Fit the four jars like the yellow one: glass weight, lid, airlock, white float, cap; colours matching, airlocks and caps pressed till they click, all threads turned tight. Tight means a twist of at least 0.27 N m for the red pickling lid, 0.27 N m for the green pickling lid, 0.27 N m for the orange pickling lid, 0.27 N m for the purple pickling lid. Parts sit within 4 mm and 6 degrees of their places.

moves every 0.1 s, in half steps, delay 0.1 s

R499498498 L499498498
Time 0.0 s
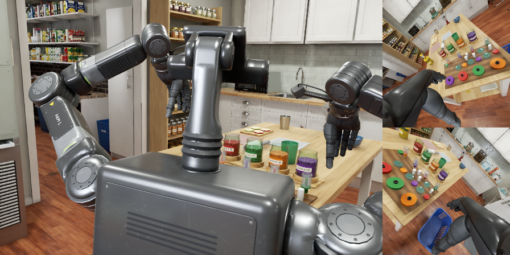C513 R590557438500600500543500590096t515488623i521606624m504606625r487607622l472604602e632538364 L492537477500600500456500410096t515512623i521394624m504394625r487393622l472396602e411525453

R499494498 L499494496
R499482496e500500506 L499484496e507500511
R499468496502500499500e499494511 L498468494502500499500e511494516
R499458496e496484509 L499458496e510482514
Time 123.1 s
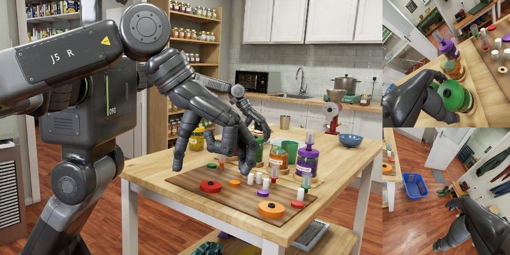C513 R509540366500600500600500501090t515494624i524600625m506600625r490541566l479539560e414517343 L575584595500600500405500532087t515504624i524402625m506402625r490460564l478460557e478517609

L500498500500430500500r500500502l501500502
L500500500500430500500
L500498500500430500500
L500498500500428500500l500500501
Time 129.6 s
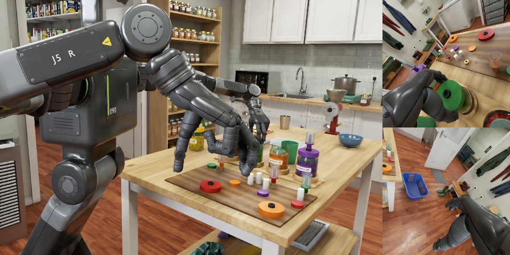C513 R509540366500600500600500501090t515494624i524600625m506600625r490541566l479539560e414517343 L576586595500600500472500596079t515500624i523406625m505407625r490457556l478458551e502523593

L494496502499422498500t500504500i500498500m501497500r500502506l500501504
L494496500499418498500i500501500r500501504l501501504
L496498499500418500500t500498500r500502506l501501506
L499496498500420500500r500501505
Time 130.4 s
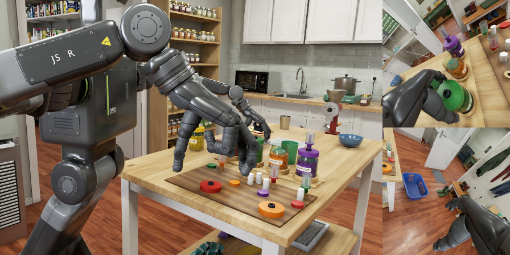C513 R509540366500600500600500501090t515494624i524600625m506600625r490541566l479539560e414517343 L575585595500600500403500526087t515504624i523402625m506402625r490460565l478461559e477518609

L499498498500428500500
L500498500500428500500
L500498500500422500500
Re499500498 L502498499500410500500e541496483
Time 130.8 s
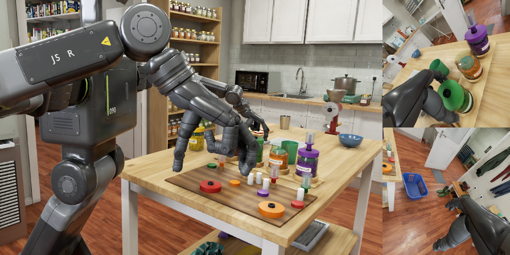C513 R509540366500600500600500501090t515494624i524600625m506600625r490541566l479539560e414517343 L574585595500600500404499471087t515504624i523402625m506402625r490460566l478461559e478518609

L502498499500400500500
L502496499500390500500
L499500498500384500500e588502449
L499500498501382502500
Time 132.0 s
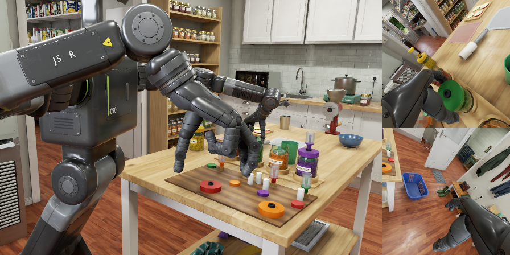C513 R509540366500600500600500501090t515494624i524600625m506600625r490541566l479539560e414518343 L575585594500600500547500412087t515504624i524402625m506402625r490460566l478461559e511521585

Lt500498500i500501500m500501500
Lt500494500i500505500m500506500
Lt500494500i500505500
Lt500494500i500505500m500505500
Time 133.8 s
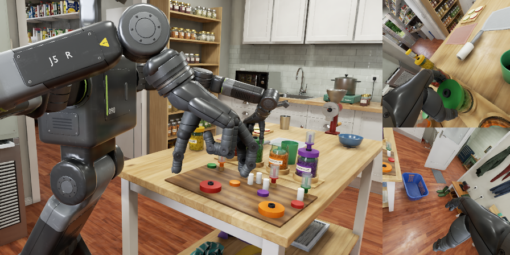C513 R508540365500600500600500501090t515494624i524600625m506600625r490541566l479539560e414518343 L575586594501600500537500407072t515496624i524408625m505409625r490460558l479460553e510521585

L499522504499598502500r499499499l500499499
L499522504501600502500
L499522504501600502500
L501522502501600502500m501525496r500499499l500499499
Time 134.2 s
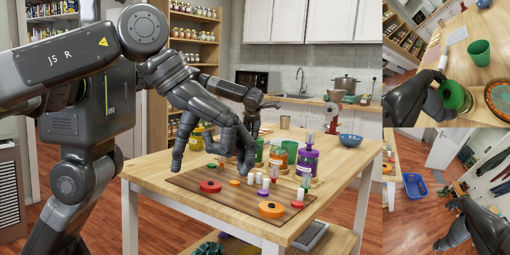C513 R508540366500600500600500501090t515494624i524600625m506600625r490541566l479539560e414518343 L575586594501600500470500404072t515496624i524408625m505409625r490459557l478459552e497519598

L501524502501600502500
L501524502501600502500
L501524502501600502500
L500526500501602502500
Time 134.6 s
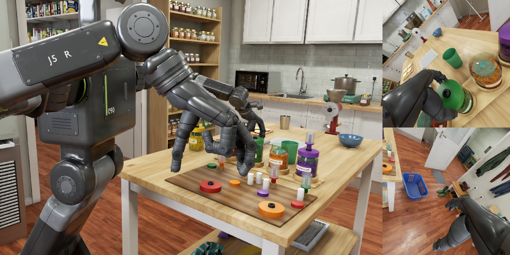C513 R508540366500600500600500501090t515494624i524600625m506600625r490541566l479539560e414518343 L575586595500600499412500453072t514496624i524408625m506409625r490458556l478458551e481518608

L499526498498600501500
L501524496492588500500
L500522494484578502500
L500524494489580505500
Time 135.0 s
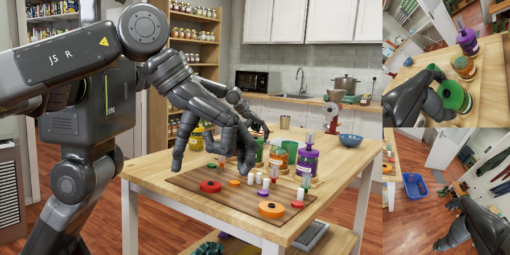C513 R508540366500600500600500501090t515494624i524600625m506600625r490541566l479539560e414518343 L575586595500600495401500513071t512495624i524409625m506409625r490458556l478458551e478518609

L499526498508588498500
L499526496513574494500
L499526496509548495500
L499526496502532501500
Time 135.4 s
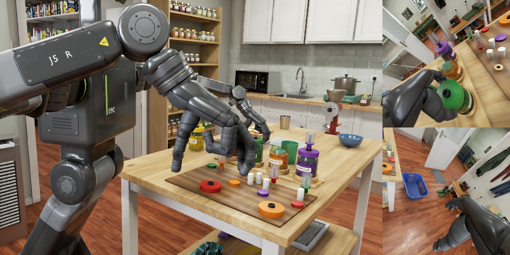C513 R508540366500600500600500501090t515494624i524600625m506600625r490541566l479539560e414518343 L575587595501600499416501554072t514496624i524409625m506409625r490458556l478458551e482520607

L499524496501530502500
L499524496499528502500
L499526496499524502500
L496526495501518502500
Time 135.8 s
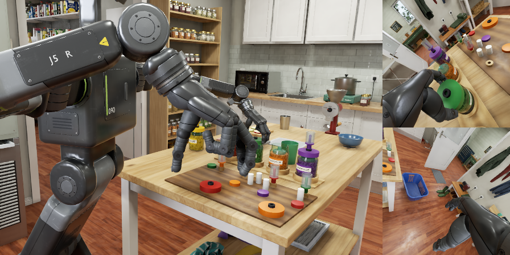C513 R508540366500600500600500501090t515494624i524600625m506600625r490541566l479539560e414518343 L576587595501600499428502569072t517496624i523409625m505410625r490458556l478458551e486521605

L496524495501514502500
L496524495501512502500
L496524495501514504500
L496524495501514504500
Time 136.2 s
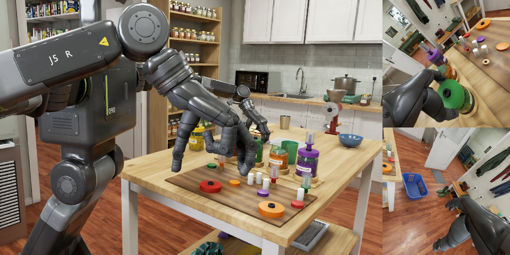C513 R508540366500600500600500501090t515494624i524600625m506600625r490541566l479539560e414518343 L576587595501600500433501574072t517496624i523408625m505410625r490458556l478458551e488522604

L496524495501514502500
L496524495501514502500
L496524495501514502500
L496524495501514504500
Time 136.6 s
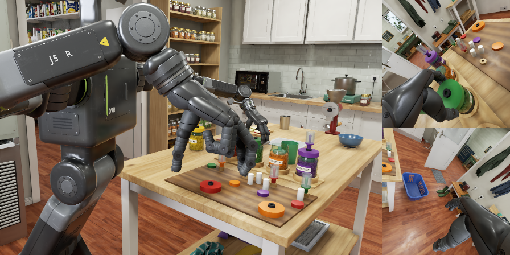C513 R508540366500600500600500501090t515494624i524600625m506600625r490541566l479539560e414518343 L576587595502600500437501578072t518496624i523409625m505410625r490458556l478458551e489522603

L496524495501514504500
L496524495501514502500
L495524495501514502500
L495524495501514502500
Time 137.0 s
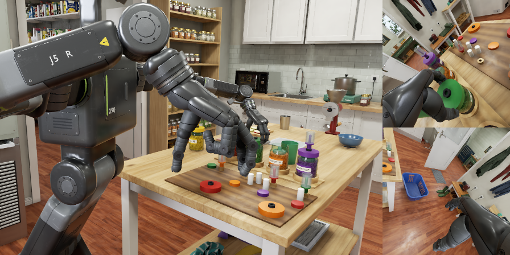C513 R508540366500600500600500501090t515494624i524600625m506600625r490541566l479539560e414518343 L576587595502600500442501582072t519496624i522409625m505411625r490458556l478458551e491523602

L502500501500496500500
hold
hold
hold
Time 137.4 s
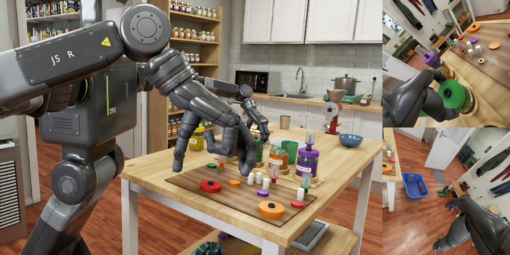C513 R508540366500600500600500501090t515494624i524600625m506600625r490541566l479539560e414518343 L576586595502600500440501580072t518496624i524409625m506410625r490458556l478458551e490523603

L502504499500502500500
L502502499t500473498i499513501m500513499
Lt499500500i500500501m500500501
L502500499t500501500i500499500m500499500
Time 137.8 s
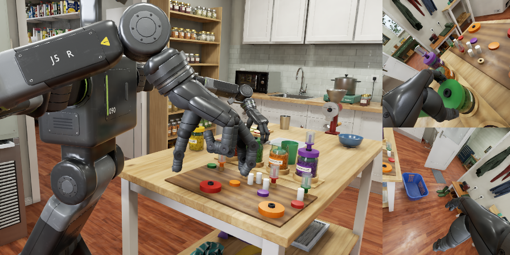C513 R508540366500600500600500501090t515494624i524600625m506600625r490541566l479539560e414518343 L576586595501600500441501581073t518497624i524408625m506410625r490458556l478458551e491523602

Lt500501500i500499500m500499500
L500498500t500501500i500498500m500498500
Lt500501500i500497500m500497500
L498494499t498508499i500493500m500492500r500500503l500502503
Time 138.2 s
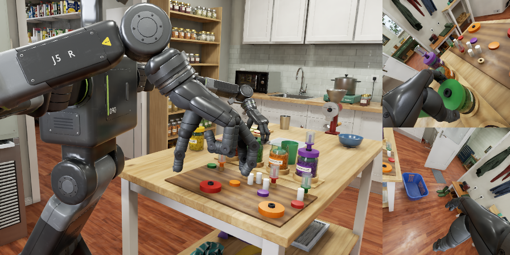C513 R509540366500600500600500501090t515494624i524600625m506600625r490541566l479539560e414518343 L576586595501600500441501581079t518500624i524405626m506407625r490458556l478458551e491523602

L499494498t498509500i499492500m500490500r500501504l500501503
L499478496t497506500m500493500r500503505l501502506
L500450494500498500500t498500501i499500500m500499500r500501506l501500504
L509434471500494500500i500503500m500502500l500500503
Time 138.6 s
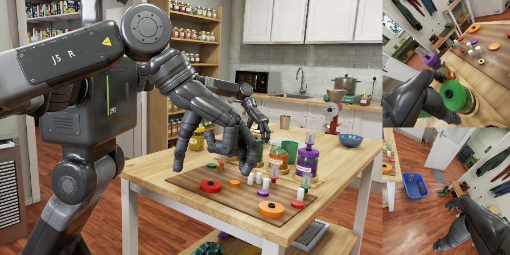C513 R509540366500600500600500501090t515494624i524600625m506600625r490541566l479539560e414518343 L576584595501600500441501581096t516508624i524397625m506398625r490460561l478460555e490522603

L521438434500488500500i500503500r500499503l500500502
L533462400501486502500r500500502
L539492384501484502500t500499500
L541514377500484500500l500500501e535496478
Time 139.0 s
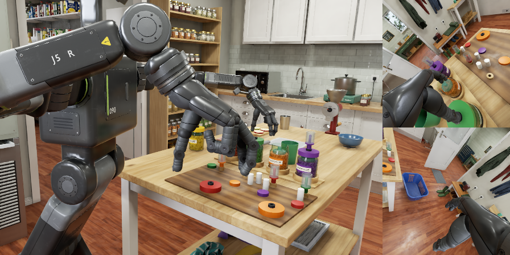C513 R509540366500600500600500501090t515494624i524600625m506600625r490541566l479539560e414518343 L581574581501600500435501576091t515507625i523401625m506400625r490460565l478460558e490519603

L540522379500484500500r500500501e542500470
Re500500500 L540518379500484500500e548502464
L540520379500484500500l501501501e553502457
L538522382500484500500
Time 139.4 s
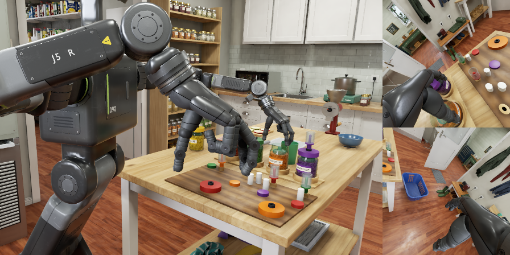C513 R509540366500600500600500501090t515494624i524600625m506600625r490541566l479539560e414517343 L590578555500600500426500568090t515506625i523401625m506400625r490460566l478460559e499519597

L539518377500482500500
L539518377500482500500
L540518381499484498500
L536518389499484498500
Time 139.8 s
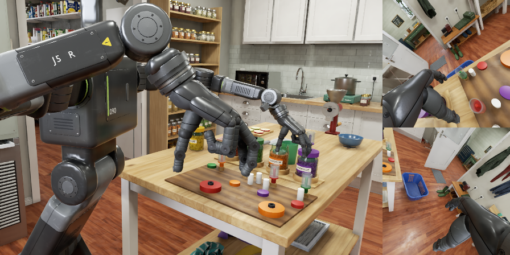C513 R509540366500600500600500501090t515494624i524600625m506600625r490541566l479539560e414518343 L598583530500600500419499558090t515506625i523401625m506400625r490460566l479461560e511520584

L531518400500486500500e546502423
L525518423500488500500e537502432
L517520450e520504453
L506520478499496498500
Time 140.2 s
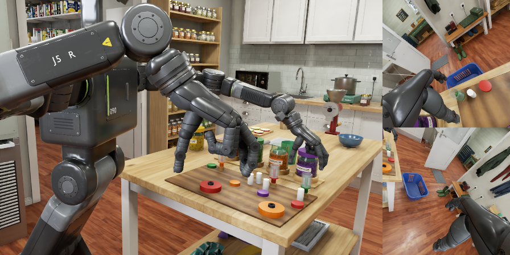C513 R509540366500600500600500501090t515494624i524600625m506600625r490541566l479539560e414518343 L605587511499600500414499551090t515506625i523401625m506400625r490460566l479461560e521521569

L500510494
hold
hold
hold
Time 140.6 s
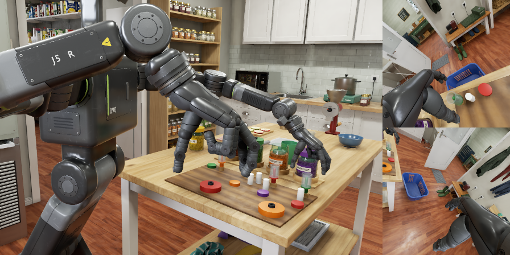C513 R509540366500600500600500501090t515494624i524600625m506600625r490541566l479539560e414517343 L605589509500600500413500550090t515506625i523401625m506400625r490460566l479461560e522522565

hold
hold
L499498504
hold
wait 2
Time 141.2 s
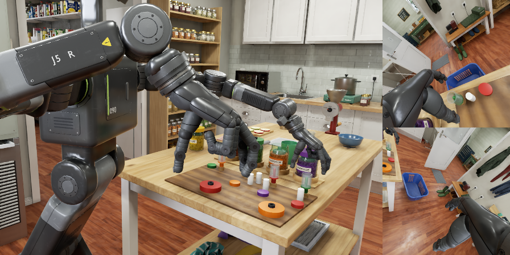C513 R509540366500600500600500501090t515494624i524600625m506600625r490541566l479539560e414518343 L605589509500600500413500550090t515506625i523401625m506400625r490460566l479461560e522522566

Re506512500 L499514502t500496500i500506500m500505500
L501530502498498501500t500490500i500511500m500511500
L499542502t500489500i500512500m500512500
L501536502t500490500i500511500m500512500
L499532502t499491500i500510500m500511500
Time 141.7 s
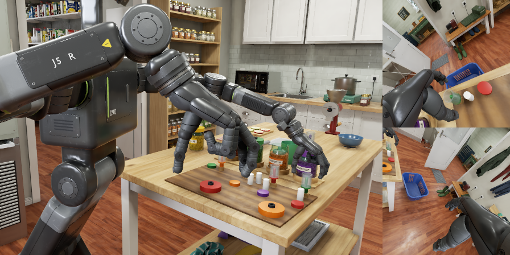C513 R509540366500600500600500501090t515494624i524600625m506600625r490541566l479539560e415519343 L605594509500600499413500549072t516497625i523411625m506410626r490460566l479461560e522526565

L499520502t500491500i500505500m500505500
L499508502t500502500i501500500m500501500
L498502501t501491499i500506500m500506499r500500499l500500499
Lt500501500i500502500m500502500r500500499l501500500
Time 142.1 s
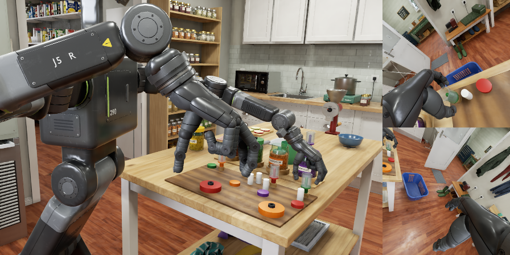C513 R509540366500600500600500501090t515494624i524600625m506600625r490541566l479539560e415519343 L605600510500600499413500549054t515488625i524419625m506418626r490460566l479461560e522529564

Lt500497500r499500500l500500501
Lt499499500i500502500m500502500r500500501l500500501
L501498502t500496500i500505500m500505500
Lt500496500
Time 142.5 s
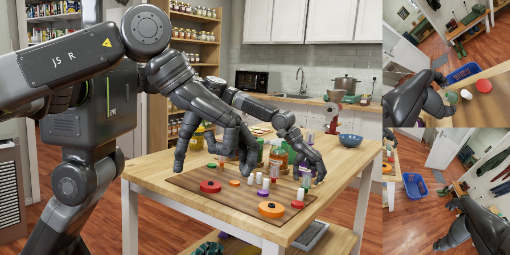C513 R509540366500600500600500501090t515494624i524600625m506600625r490541566l479539560e415519343 L605600509500600499413500549048t515486625i524423626m506422625r490460566l479461560e522529564

Lt500495500i500505500m500505500
Lt500495500i500505500m500505500
Lt500495500i500505500m500505500
Lt500495500i500506500m500505500
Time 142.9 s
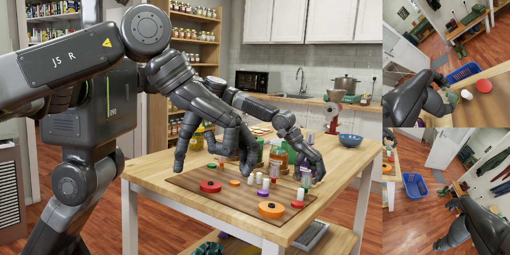C513 R509540366500600500600500501090t515494624i524600625m506600625r490541566l479539560e415519343 L606600509500600499413500549036t515480625i524429626m506429625r490460567l479461560e522529563

Lt500495500i500506500m500505500
Lt500494500i500506500m500505500
Lt500497499i500501499m500501499r500500499
L499498502t501488497i499505498m500504498r500500498l500500498
Lt502478494i499509497m500508497r500500497
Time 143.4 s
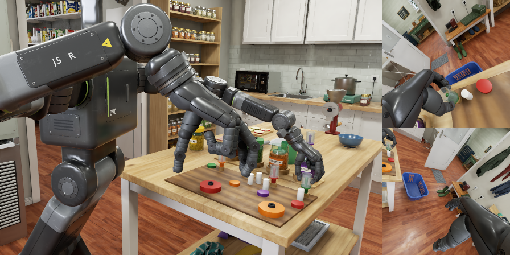C513 R509540366500600500600500501090t515494624i524600625m506600625r490541566l479539560e415519343 L606600510500600499413500549029t515478625i524434626m506433626r490460567l479461560e522529563

Lt502474492i498513497m500511496r500500497l501500497
Lr500500497
Li498514496m500512495r500500497l501499497
Lr500500497
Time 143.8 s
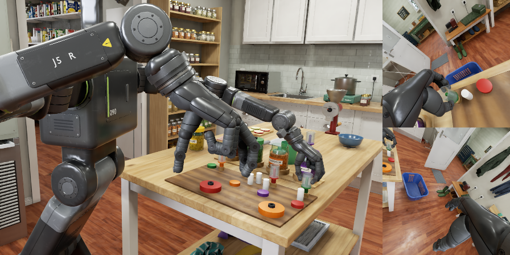C513 R509540366500600500600500501090t515494624i524600625m506600625r490541566l479539560e415519343 L606600510500600499413500549026t515475624i524434626m506433625r490460563l479461557e522529563

Lr500500497l500500498
Lr500500497l500500498
hold
Lr500499497l500499498
hold
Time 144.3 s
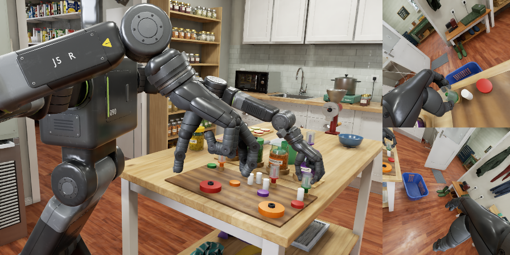C513 R509540366500600500600500501090t515494624i524600625m506600625r490541566l479539560e415519343 L606600510500600499413500549026t515475624i524434626m507433625r490460559l479460554e522529564

hold
L497466505500498500500t503476493r499499499l500499499
L493434514500496500500
L484412542500492500500
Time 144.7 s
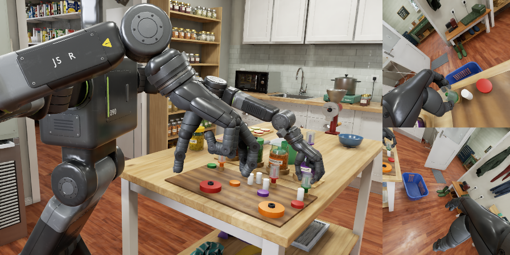C513 R509540366500600500600500501090t515494624i524600625m506600625r490541566l479539560e415519343 L606598510500600499413500549026t515475624i524434626m507433625r490459557l479459552e522528564

L472414574500488500500m499512496r500498499e467448571
L463430601500484500500
L457450615501484502500
L454464622501482502500
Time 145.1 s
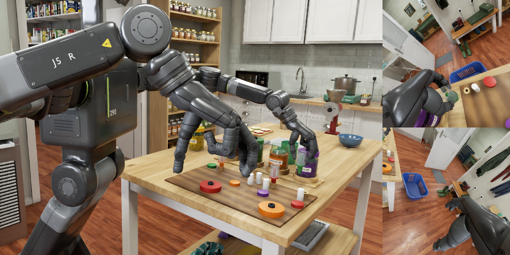C513 R509540366500600500600500501090t515494624i524600625m506600625r490541566l479539560e415519343 L600581526500600500408500540026t515475624i524434626m506434625r490457556l478458551e513517582

L456466622500484500500
L456468620500484500500
L456466620501482502500
L456464620501482502500
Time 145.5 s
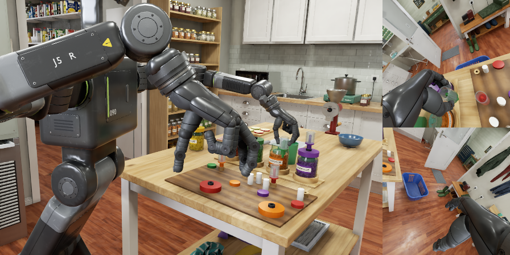C513 R509540366500600500600500501090t515494624i524600625m506600625r490541566l479539560e415519343 L592575548500600500405500530026t516475624i524434626m506434625r490457556l478458551e502516594

L454464620500482500500
L454466622500484500500
L455466618500484500500
L459470609501484502500
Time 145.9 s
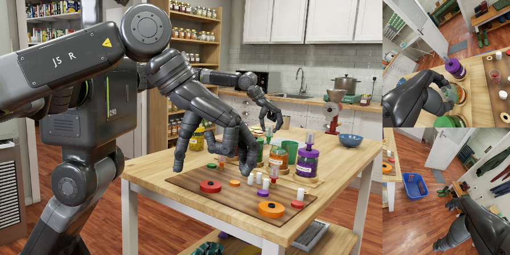C513 R509540366500600500600500501090t515494624i524600625m506600625r490541566l479539560e415519343 L582567576500600499401500517026t516475624i524434626m506434625r490457556l478458551e483516607

L465474592501486502500
L477488566500490500500
L484500542500494500500
L493506519
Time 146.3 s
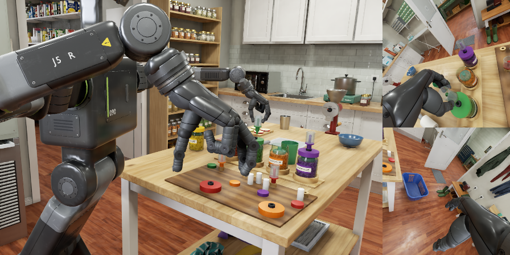C513 R509540366500600500600500501090t515494624i524600625m506600625r490541566l479539560e415519343 L576563592500600499400500508026t516475624i524434626m506434625r490457556l478458551e476517610

hold
hold
hold
hold
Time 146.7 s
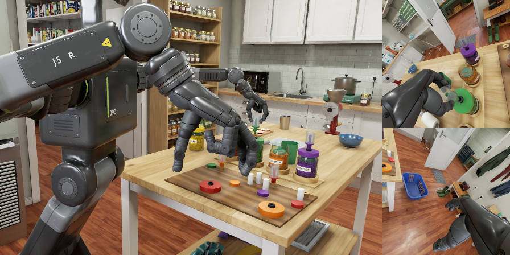C513 R509540366500600500600500501090t515494624i524600625m506600625r490541566l479539560e415519343 L575564595500600499400500507026t516475624i524434626m506434625r490457556l478458551e474517610

hold
L501498498
L501498496
hold
hold
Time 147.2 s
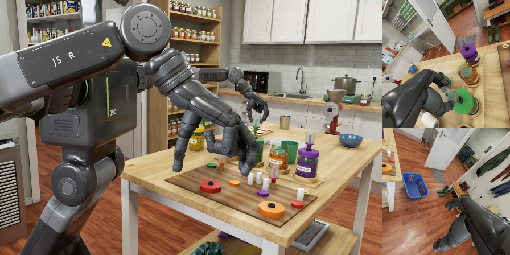C513 R509540366500600500600500501090t515494624i524600625m506600625r490541566l479539560e415519343 L575564594500600499400500507026t516475624i524434626m506434625r490457556l478458551e475517610

hold
L500504500
L499510498499500498500
L499518498
L498520499
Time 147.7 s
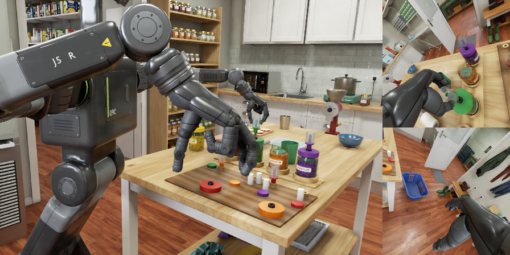C513 R509540366500600500600500501090t515494624i524600625m506600625r490541566l479539560e415519343 L576566594501600499400501507026t516475624i524434626m506434625r490457556l478458551e475517610

L498520501
L500516500499500498500
L500512500
L499508498
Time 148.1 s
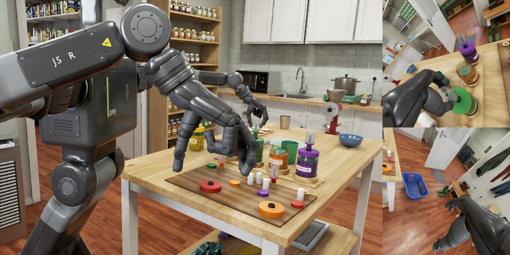C513 R509540366500600500600500501090t515494624i524600625m506600625r490541566l479539560e415519343 L575570594501600499400502507026t516475624i524434626m506434625r490457556l478458551e474518611

hold
hold
hold
Lt505464486i496520493m499517493
Lt506456479i496524490m499521490
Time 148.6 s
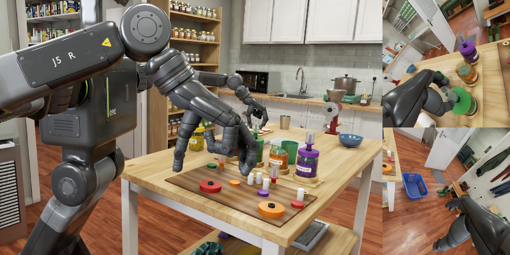C513 R509540366500600500600500501090t515494624i524600625m506600625r490541566l479539560e415519343 L575571594501600499400501507026t516475624i524434626m506434625r490457556l478458551e474518611

L500502500t506455478i496525489m499521489
L500506500t505454477i497526489m500522489
L500510500
L500514500
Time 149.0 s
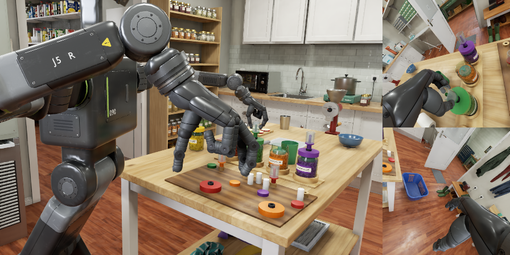C513 R509540366500600500600500501090t515494624i524600625m506600625r490541566l479539560e415519343 L575571594502600499400502507024t517474624i523434625m503435624r490457556l478458551e474518611

L500518500
L500522500
L500526500
L500530500
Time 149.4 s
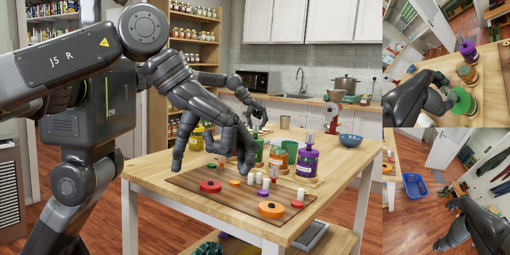C513 R508540366500600500600500501090t515494624i524600625m506600625r490541566l479539560e415519343 L575571594503600499400503507024t517474624i526435625m503435624r490457556l478458551e474518611

L502534499i494523491m502521490l500500499
L502538501501500504500
L504502501501500502500
L502502499
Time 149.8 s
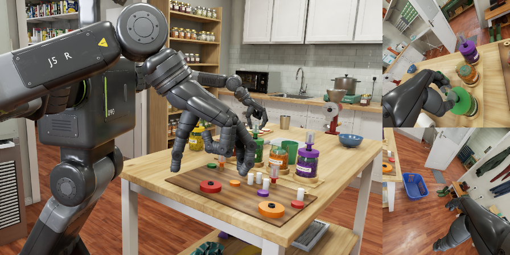C513 R508540366500600500600500501090t515494624i524600625m506600625r490541566l479539560e415519343 L575572594503600499400503507024t517474624i525435625m506435624r490457556l478458551e474518610

hold
hold
hold
hold
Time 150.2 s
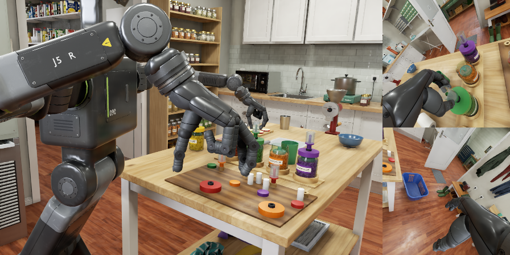C513 R509540366500600500600500501090t515494624i524600625m506600625r490541566l479539560e415519343 L576571595503600499400503507025t517474624i525435625m507434625r490457556l478458551e474518611

L501504496501500502500
hold
L501502496
hold
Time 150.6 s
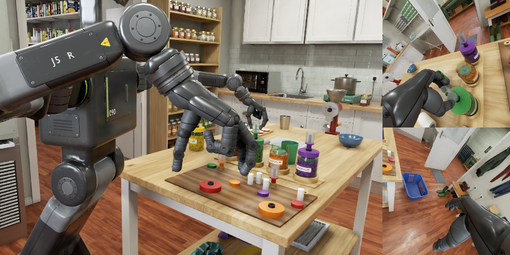C513 R508540366500600500600500501090t515494624i524600625m506600625r490541566l479539560e415519343 L575571594502600499400502506025t517474624i525435625m507434625r490457556l478458551e474518611

hold
Lt502475492i497513496m499512495
L499500498t500499500i500501500m500501500
Lt500501500i500499500m500499500
Lt500501500i500498500m501498500
L499498498t500501500i500498500m501498500
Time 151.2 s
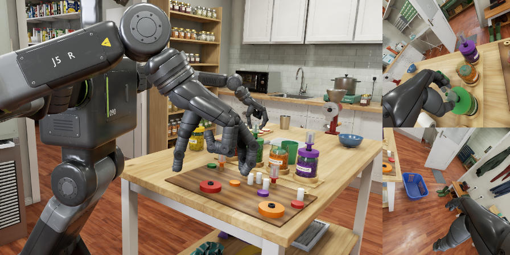C513 R509540366500600500600500501090t515494624i524600625m506600625r490541566l479539560e415519343 L575571594502600499400502507029t517477625i526433626m506433625r490457556l478458551e474518611

L499490498t501502500i500497500m500497500
L501466498500502500500t500507500i499492500m500491500r500502504l500501503
L501436496500504500500t499510500i499489500m499486500r500501503
L503408489500508500500t498507500i499491500m500491500r500502507l501502506
